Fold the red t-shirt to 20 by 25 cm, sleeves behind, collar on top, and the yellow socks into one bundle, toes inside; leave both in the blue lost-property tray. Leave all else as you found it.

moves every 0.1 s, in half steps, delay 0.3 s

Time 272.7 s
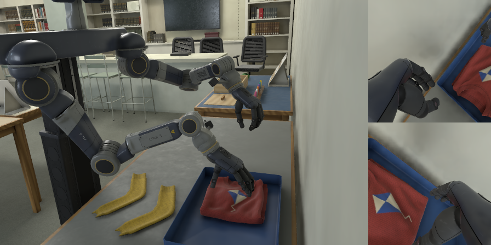C518 R528617450501600499595499469096t515490623i521604625m504604625r487605622l472602604e430595466 L550587502500600500424500565022t515472624i521435626m504434625r488434621l472433609e499558588

B448487523
B442486526
R499500496 B440486527
L501500496 B442486527
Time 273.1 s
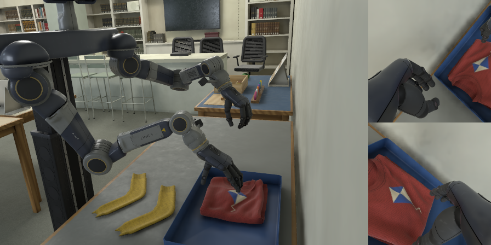C518 R518618459501600499596499473096t515490623i521604625m504604625r487605622l472602604e419596470 L539587512500600500422500562022t515472624i521435626m504434625r488434621l472433609e483558595

B447487525
B454489522
B463491517
B475494511
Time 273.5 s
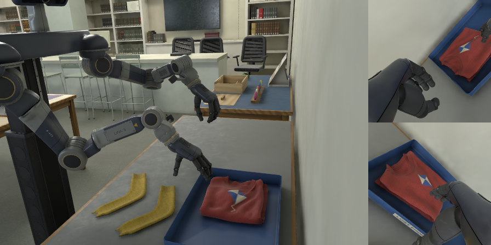C518 R496617475501600499598499481096t515490623i521604625m504604625r487605622l472602604e397595478 L511586529500600500417500556022t515472624i521435626m504434625r488434621l472433609e451558607

B489498505
hold
hold
hold
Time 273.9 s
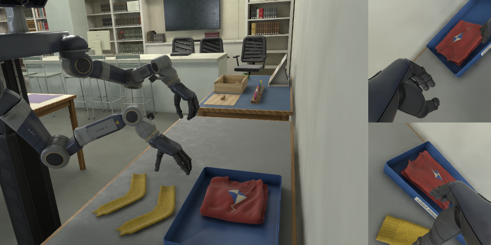C518 R480617484502600499599498486096t515490623i521604625m504604625r487605622l472602604e382595482 L493586539500600500414500551022t515472624i521435626m504434625r488434621l472433609e429558614

hold
hold
hold
hold
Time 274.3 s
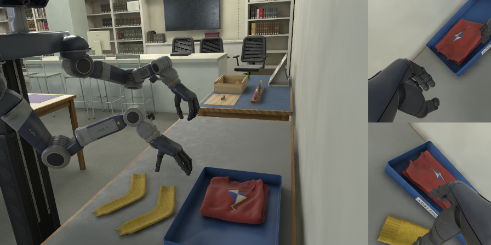C518 R482618484501600499599499486096t515490623i521604625m504604625r487605622l472602604e382595483 L495587539500600500414500551022t515472624i521435626m504434625r488434621l472433609e428558614

hold
hold
R492498491500496500500t500505501i500498501m500498500r500497500l500498501 L494500489500504500500t500503500i500497500m500497500r500497500l500497500
R484498483500492500500t500514501i500489501m500490500r500489500l500491504 L487502478500508500500t500506500i500494500m500494500r500494500l500494500
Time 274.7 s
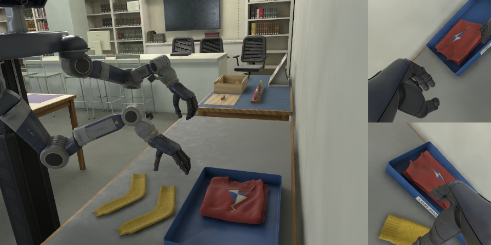C518 R481617484501600499599499486096t515490623i521604625m504604625r487605622l472602604e382595483 L493586539500600500414500551022t515472624i521435626m504434625r488434621l472433609e428558614

R480500472500490500500t500514501i500488501m500488500r500488500l500490505 L483508467500514500500
R476498464500486500500t500511500i500489500m500488500r500488500l500488503 L483512457500520500500
R471500457500482500500t500510500i500491500m500488500r500488500l500488501 L481518447500524500500
R468502454500478500500t500512500i500490500m500488500r500488500l500487500 L478524443500528500500
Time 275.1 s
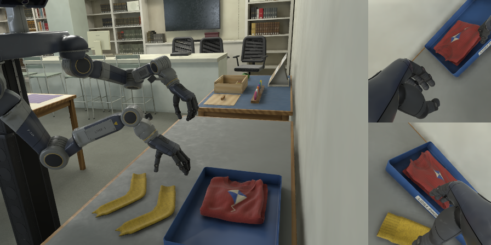C518 R480617483501600499599499489091t515495625i521600626m504601625r487601622l473598606e381596482 L493587537500600500415500553027t515474624i521432626m504432625r488431621l472430609e429559614

R467502452500478502500t500512500i500490500m500488500r500488500l500489500 L476526442500528498500e516508478
R468500454500478502500t500510500i500491500m500488500r500488500l500495500 L474528444500528498500
R469502457500478500500t500508500i500489500m500493500r500495500l500496500 L477532448500528500500
R469504459500478500500t500502500i500494500m500495500r500495500 L479534447500528500500
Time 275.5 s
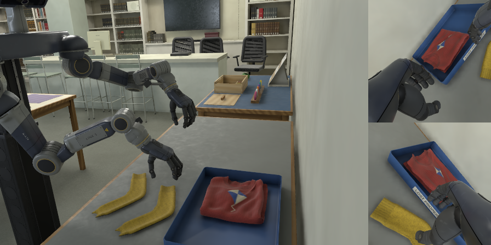C518 R474618474501600499600499502061t515510625i521586626m504585625r487585622l473581609e377599477 L489591527499600500426500567034t515478624i521429626m504428625r488428621l472427609e432561609

R470504461500478502500t500503500i500494500m500496500r500497500 L477536448500528500500
R470504461500478502500t500504499i500496499 L480536451500528500500
R472504463500480502500t500502500i501498500 L480538453500528500500e513510473
R472504463500480502500 L480540453500528498500e512510471
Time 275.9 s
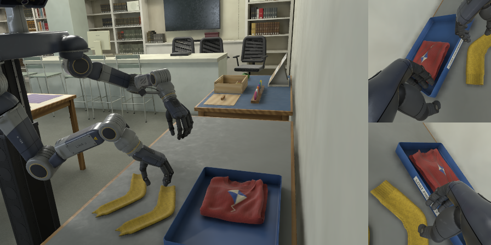C518 R468618465501600499598499519039t515521625i521574626m504574625r487575622l473574609e375601473 L485598515500600500442500582034t515478624i521429626m504428625r488428621l472427609e435563604

R472506465500478500500i500501500 L478542455498528498500e510514469
R473508467500478500500 L479542457498526500500
R471510469500478502500 L481544459500526500500
R472512471500480502500 L481546459500528500500
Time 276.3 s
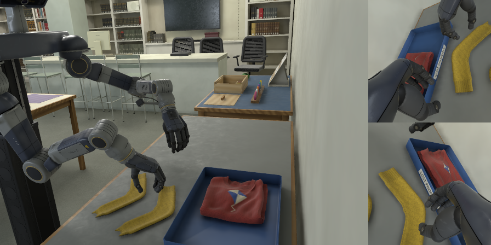C518 R462619457500600499594501534034t515523625i521571626m504571625r487572622l473574609e374601469 L481607504500600500461500592034t515478624i521429626m504428625r488428621l472427609e438566598

R472520471500482500500 L481550457500526500500
R472530471500482500500 L479554457500524500500
R474540473500484502500 L482558463500524498500
R479548480500486502500 L486560470500522498500e502516463
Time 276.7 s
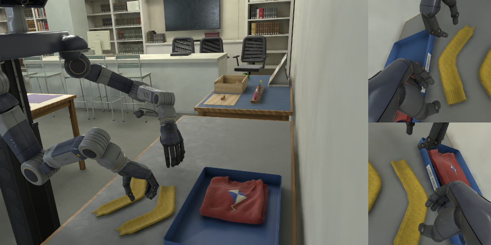C518 R456622450499600499587501549034t515522625i521571625m504571625r487572622l473574609e374602467 L477617495500600500481500598034t515478624i521429626m504428625r488428621l472427609e440569590

R488550490500490500500 L490556484500516500500e498514472
R493546497500494500500 L495550495498508500500e492516483
R498536500 L496538501
R498528500 L498528502
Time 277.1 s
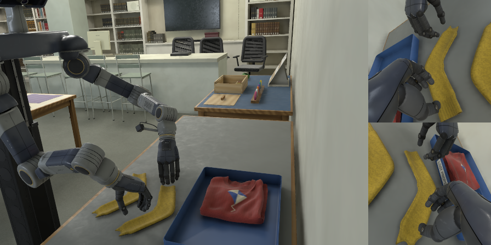C518 R451630444499600499580501560034t515522625i521571625m504571625r487572622l473574609e372603465 L473630487500600501499499600034t515478624i521429626m504428625r488428621l472427609e441573581

R498516500 L498514502
R498504500
hold
hold
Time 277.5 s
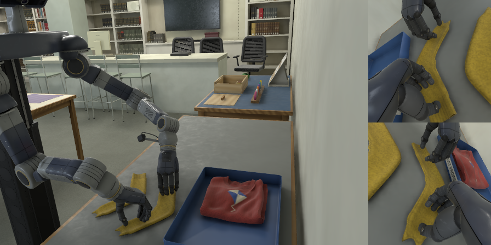C518 R450639444499600499578501562034t515522625i521571625m504571625r487572622l473574609e370603464 L473639486500600500503500600034t515478624i521429626m504428625r488428621l472427609e439576579

hold
hold
R500498502
hold
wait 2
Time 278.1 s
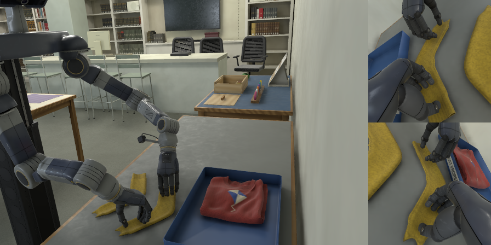C518 R450640444499600499579501562034t515522625i521571625m504571625r487572622l473574609e369603464 L473640486500600500503500600034t515478624i521429626m504428625r488428621l472427609e439577579

R498500500 L498500500
R498504500 L498504500
R498506500 L498506500
R498506500 L498506500
R498506500 L498506500
L498504500
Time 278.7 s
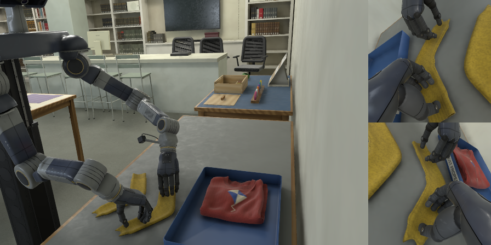C518 R451640444499600499579501562034t515522625i521571625m504571625r487572622l473574609e369603464 L473640486500600500503500600034t515478624i521429626m504428625r488428621l472427609e439577579

R498502500 L498502500
R498502500
R498504500 L498502500
R498506500 L498504500
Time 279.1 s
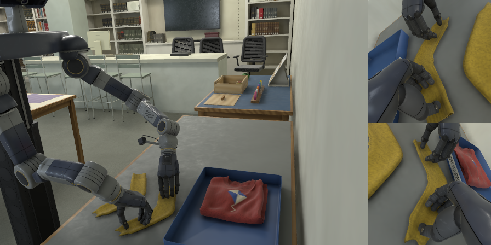C518 R451641444499600499578501562034t515522625i521571625m504571625r487572622l473574609e369603464 L473642486500600500503500600034t515478624i521429626m504428625r488428621l472427609e438578578

R496508501m500501500 L498504500
L498506500
Rt500500499
Ri501500500 Li500499500
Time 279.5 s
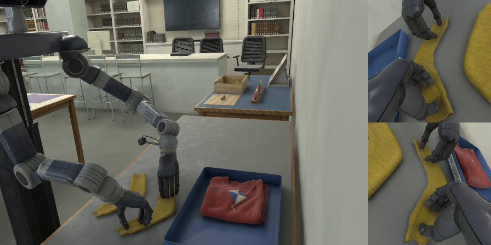C518 R451642444499600499579501562034t515522625i521571625m504571625r487572622l473574609e369603464 L473642486500600499503501600034t515478624i521429625m504429625r488428621l472427609e438578578

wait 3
Rt500504500i500496500m500496500r500495500l500495500 Lt500495500i500504500m500504500r500505500l500505500
hold
Rr500495500l500495500 Li500505500m500504500r500505500l500505500
R496508499t500503500i500496500m500496500r500495500l500495500 L498508500t500496500i500505500m500504500r500505500l500505500
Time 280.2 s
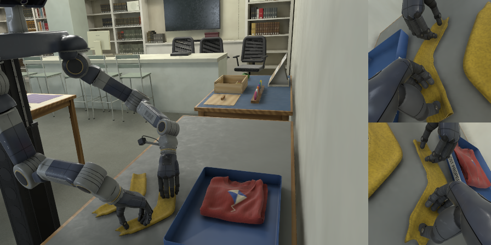C518 R451642444500600499579501562034t515522624i521571625m504571625r487572622l473573609e369603464 L473642486500600499503501600034t515478624i521429625m504429625r488428621l472427609e438578578

Rt500503500i500496500m500496500r500495500l500495500 Lt500496500i500505500m500504500r500505500l500505500
Rr500495500l500495500 Lt500496500i500505500m500504500r500505500l500505500
Rt500503500i500496500m500496500r500495500l500495500 L498506502t500495500i500505500m500504500r500505500l501505500
Rt500503500i500496500m500496500r500495500l500495500 Lt500495500i500506500m500504500r500505500l501504500
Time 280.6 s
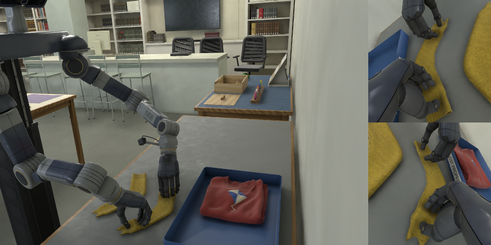C518 R451642444500600499579501562027t515526624i521567625m504567625r487566622l472568609e369603464 L473642486500600499503501600026t515475624i521434625m504433625r488434621l472433609e438578578

R496510499t500504500i500496500m500496500r500495500l500495500 L498508502t500495500i500506500m500505500r500505500l500504500
Rt500504500i500496500m500496500r500495500l500495500 Lt500495500i500507499m500505500r500505500l500504500
R496508499t500504500i500496500m500496500r500495500l500495500 Lt500495500i500507499m500505500r500505500l500504500
Rt500504500i500496500m500496500r500495500l500495500 Lt500495500i500501499m500505500r500505500l500504500
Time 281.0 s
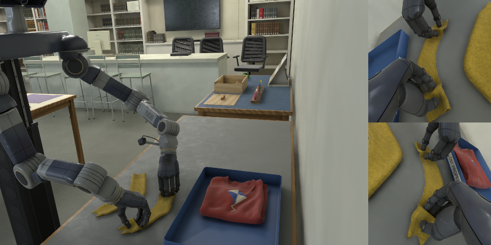C518 R451642444500600500579501562019t515529624i521563625m504562625r487559622l472560609e369603464 L473642486500600499503501600016t515470624i521439626m504438625r488441622l473440609e438578578

Rt500504500i500495500m500495500r500494500l500495500 Lt500495500m500505500r500505500l500504500
Rt500504500i500495500m500495500r500494500l500495500 L498506502t500494500m500505500r500505500l500504500
Rt500504500i500495500m500495500r500495500l501495500 Lt500494500m500505500r500505500l500505500
Rt500504500i500494500m500495500 Lt501493499m500506499l500505500
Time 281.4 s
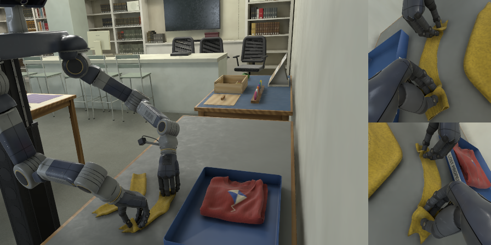C518 R451642444500600500578501562011t515533624i521559625m504559625r487553622l472554609e369603464 L473642486500600499502501600007t515465625i521442626m504444625r488447622l472444609e438578578

Rt500505500i500494500m500495500 Lt501493499i500499500m500501499
Rt500505500i500493499m500494500 Lt501493499
Rt500505500i500493498m500499499 Lt500495499m500501499r500498500l501500500
Rt500507500 Lt501487495i499506498m500506498r500497500l500497500
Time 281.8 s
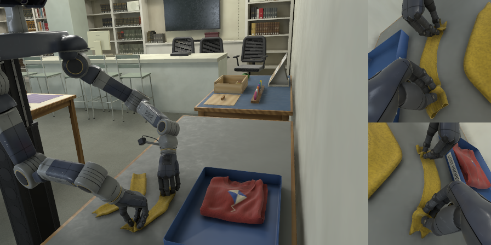C518 R451642444500600500578500562002t515537624i521554626m504554626r487547622l473549609e369603464 L473642486500600499503501600001t515461625i521442625m504447626r487453622l472450609e438578578

Rt500509498i499493498m500496499 Lt503476488i499513495m500510496
Rt502521491i498486494m501492497 L498508500t505468482i499518493m501512495
R495508497t504532483i497479490m501488495
Rt504536481i497478489m501488494
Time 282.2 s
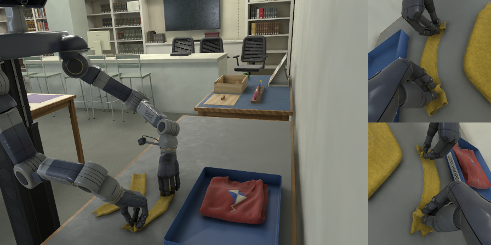C518 R451642444500600499578501562000t515538625i522552626m504553626r487547622l473548609e369603464 L473642486500600499503501600000t515458625i521441625m504445626r488451622l473450609e438578578

hold
R496508499 L498506500i498516493m500511495
R498508500t505534482i497478490 L498506498
R500508502 L497506496
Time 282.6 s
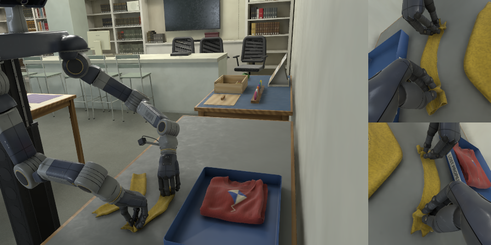C518 R451642444499600499578501562000t515540625i522552626m504550625r487547622l473548609e369603464 L473642486500600499503501600000t516457624i522442625m505446626r487450622l472448609e438578578

R501508504 L499506496
R503508504 L499506496
R503508504t505535482 L499506496
R503508504i498478489 L499506496
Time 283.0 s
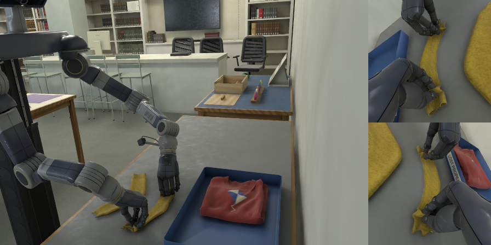C518 R451642445499600499579501562000t514540625i521551626m503550625r487547622l473548609e369603464 L473642485500600499503501600000t515457624i520442625m503447625r487450622l472448609e438578577

R503508504 L499506494
R503508504 L499506494
R503508504 L499506494
R501508504 L497506495
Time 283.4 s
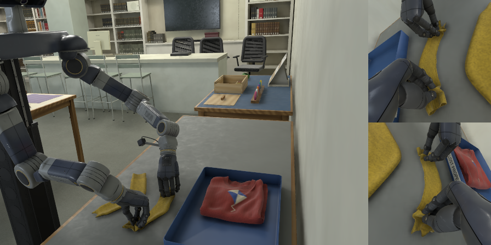C518 R452642445499600499579501562000t514540625i521551626m503550625r487547622l473548609e370603465 L473642484500600499503501600000t515457624i520442625m503447625r487450622l472448609e439578576

R501508504 L497508496
R501508504 L497506496
R501508504
L498508498
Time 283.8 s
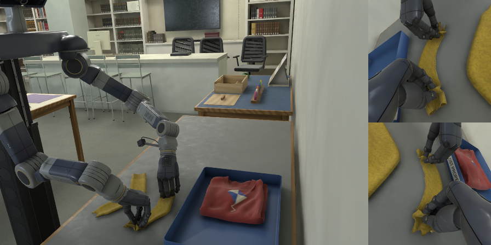C518 R453642446499600499579501562000t514540625i521552626m503550625r487547622l473548609e370603465 L473642483500600499503501600000t515457624i520442625m503447625r487450622l472448609e439578575

hold
L498506500
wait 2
R498500502 L498498500
R496490503 L496488501
R497476505 L495474503502500500500
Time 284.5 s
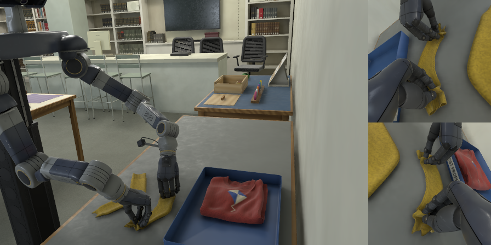C518 R454642446499600499579501562000t514540625i521552626m503550625r487547622l473548609e371603465 L473642482500600499503501600000t515457624i520442625m503447625r487450622l472448609e439578575

R494462509500498500500 L491462506
R489460515 L486458509
R483464518500498500500 L478462513
R474468524500498500500 L472468520500498502500
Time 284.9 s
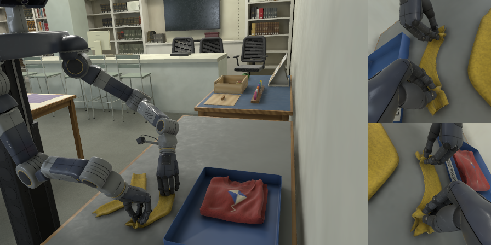C518 R453638447499600499578502562000t514540625i521552626m503550625r487547622l473548609e371603465 L473638483500600500503500600000t515457624i520442625m503447626r487450622l472448609e440577576

R467472529500496500500 L465472530e492494539
R464476532 L458476535500498500500
R462482532500498500500 L457482538500496500500
R460490533500496500500 L456490536
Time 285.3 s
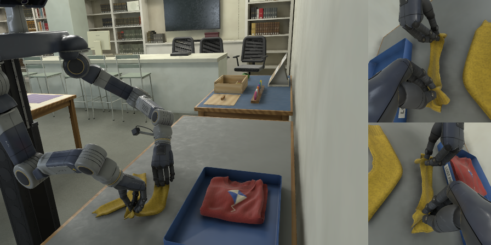C518 R449631451499600499577501563000t514540625i521552626m503550625r487547622l473548609e368603465 L468631486500600500502500600000t515457624i520442625m503447626r487450622l472448609e439575581

R462496532 L458496533502496502500
R464500532502496500500 L460500533502496500500
R466502532502496502500 L460502533500496500500e469506537
R464504532500496502500 L460504533
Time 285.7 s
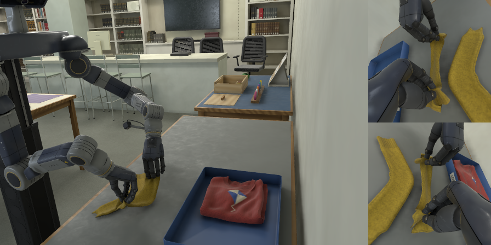C518 R441627458499600499576502565000t514540625i521552626m503550625r487547622l473548609e360605466 L459627494500600500500500600000t515457624i520442625m503447626r487450622l472448609e434576591

R464506532500496500500 L460506533500498500500
R467510529 L461508530500496500500
R470512525500498500500 L466510525
R477510519 L473510520
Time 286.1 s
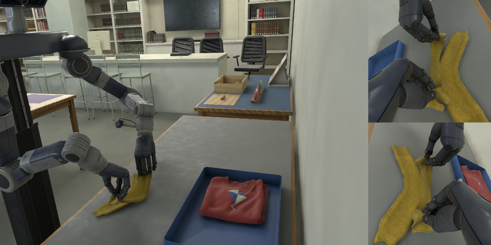C518 R434628465499600499574502568000t514540625i521552626m503550625r487547622l473548609e351606465 L450628501500600500497500600000t515457624i520442625m503447626r487450622l472448609e427578599

R484506511502498500500 L482508514502498502500
R491504506 L491504506
hold
hold
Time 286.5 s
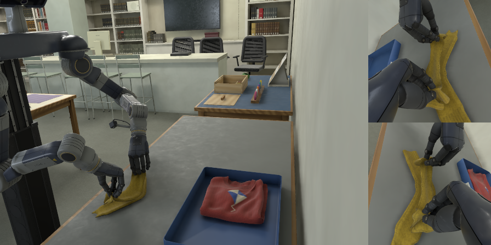C518 R428630470499600499573501568000t514540625i521552626m503550625r487547622l473548609e342606463 L444630507500600500495500600000t515457624i520442625m503447626r487450622l472448609e419580605

hold
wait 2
R498504500 L496504501
R498510500 L496510503
R496516501 L496516503
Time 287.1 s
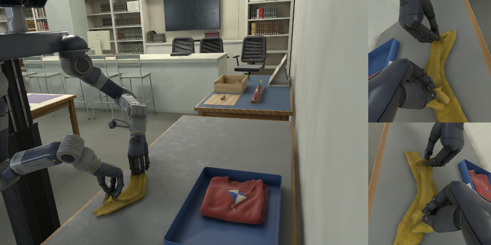C518 R428631471499600500572501569000t514540625i521552626m503550625r487547622l473548609e341606463 L443630507499600501494499600000t515457624i520442625m503447626r487450622l472448609e418580605

R496518501 L496522501
R496522501 L496528501
R496526501 L496530503
R494526501 L496528503
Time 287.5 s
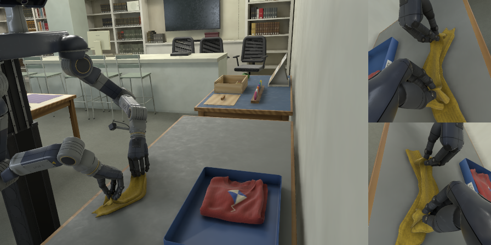C518 R427633471499600500572501569000t514540625i521552626m503550625r487547622l473548609e340606462 L443633508499600501494499600000t515457624i520442625m503447626r487450622l472448609e417581606

R496522501 L496524501
R496516499 L496518501
R496512499 L498512500
L498506500
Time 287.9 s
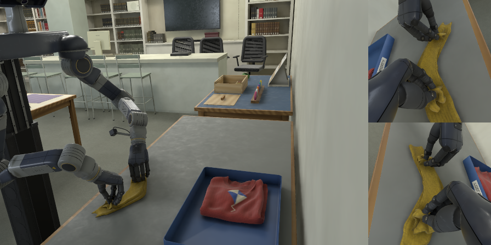C518 R427639471499600500572501569000t514540625i521552626m503550625r487547622l473548609e338605462 L443640508499600501494499600000t515457624i520442625m503447626r487450622l472448609e415583605

hold
R500500500498500500500
hold
hold
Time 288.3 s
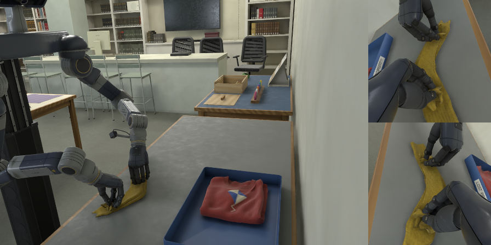C518 R427641471499600500572501569000t514540625i521552626m503550625r487547622l473548609e337605462 L443641508499600501494499600000t515457624i520442625m503447625r487450622l472448609e415583605

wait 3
R498502498
hold
hold
R498500498t505534482i498478489m502491495l500501500 Lt505469484
Rt504522489i499487494m501498497r499506501l498506501 L498504502t503481490i500509496m501503497r500495500l499495501
R495500497t501499498i500506500m500511500r499515501l498518501 L497504505t501504499i501496500m501490500r500489500l499487501
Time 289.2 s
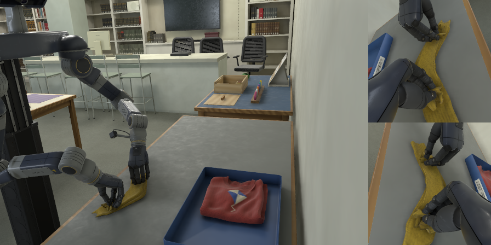C518 R427641471499600499572502569000t514540625i521552626m503550625r487547622l473548609e337605462 L443641508500600501494499600000t515457624i520442625m503447625r487450622l472448609e415583605

R493500497t500482500i500518499m499516500r500523500l500524500 L497504507t500520501i501487501m501487500r500479500l500480500
R493500495t500478501i499518500m500520501r500516499 L497502507t500524501i500486501m500482500r500483500l501486500
R495500495t500480501i499519498m500515500r501508499l501509499 L497502507t500526501i500486501m500483500r500489500l501492500
R495500495t500492500i499513498m500511500r501506499l501504499 L497502507t500520500i500489500m500486500r500495500l501495500
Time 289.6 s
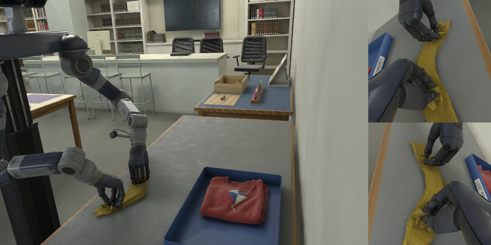C518 R426641471499600499572502569000t515541623i521555626m504555624r486556623l471559610e337605462 L443641508500600501494499600000t515457623i521440624m504443624r487443622l471440610e414583605

R495500495t500497500i500510499m500507500 L497502507t500514499m500491500
R495500497t500499500i500502500 L497502507t500509500i500494500m500495501
R493500497t500503500i501502501r500499500l500499500 L497502507t500494500i500501500m500499501r500503500l500502499
R493498495t501509499i500497501m500499500 L497502507t501480498i500508499m500504500
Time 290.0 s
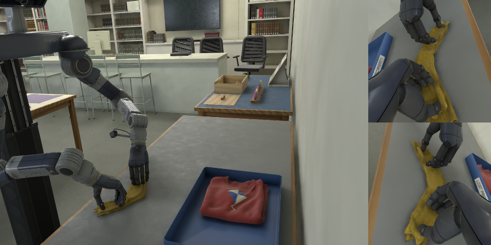C518 R425641470499600499572502569039t515521624i520576624m504573625r488570621l472574609e336605462 L442641510499600501494499600042t515483624i521426625m504425624r487428622l472427610e414583606

R495500495t501515498i500494501m500496500 L497502507t502468494i500515498m500508499
R495500497t502520495i500489499m500494499 L499502506t503466489i500517496m500510498
Rt501514496i500492499m500495499l500499500 Lt502481494i500511498r500501500l500501500
Rt500505499m500496500r500498500l500497500 Lt500498501i500504500m500504500r500504500l500503500
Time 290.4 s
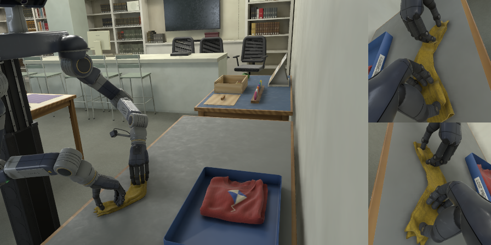C518 R424641469499600499572502569038t515524624i521578625m504576625r488571621l473574609e335605461 L442641511499600500494499600039t515479623i521426625m504423625r487429622l472428609e413582607

Rt499496502i500500501r500496500l500496500 Lt499506504i500501501m500501501r500505500l500504500
Rt499493503i500502501l500496500 Lt499508504r500505500l500505500
Rt499494502r500497500l500497500 Lt499507503r500504500l500504500
Rr500498500l500498500 Lt500507503i500499501m500500501l500503500
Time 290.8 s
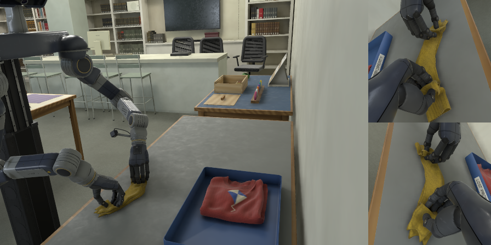C518 R424641469499600499572502569013t516541620i521568624m504569624r488570621l472572609e334605461 L442642512499600501494499600005t517455619i521438624m504433623r487432622l472430609e413582608

Rt500497501l500498500 Lt500506502i500498501
Rt500497501i500501500 Lr500501500l500501500
Rm500500501 Lr500502500l500502500
Rt500498501 L498502500t500502501
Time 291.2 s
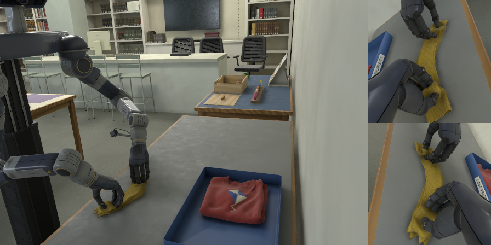C518 R424641469499600499572502569020t515535623i521570625m504569625r488566621l472568609e334605461 L442642512499600501494499600012t516463622i521438624m504433624r487437622l472435609e413582608

Ri500502500
Ri500501500r500499500 Lt500502501
Rm500499500
Rt500499500
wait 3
Li500498501
R498494498 L498496500
R498488498 L498490502
R498480498 L498482502
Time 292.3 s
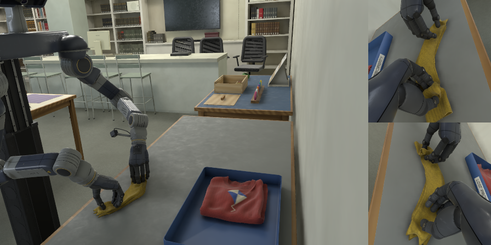C518 R424641469499600499572502569024t515531624i521571625m504568625r488565621l472567609e334605461 L442642512499600501494499600018t515468624i521437625m504433625r487439622l472437609e413582608

R495476497t500492500m500503500r500506500l500506500 L497474505
R490474492t500491500i500501500m500505500r500508500l500508500 L498470509t500506500i500497500r500493500l500493500
R485476487t500492500 L497470513t500510500i500493500m500495501r500491500l500489501
R480480482 L495474517i500493500r500491500l500489500
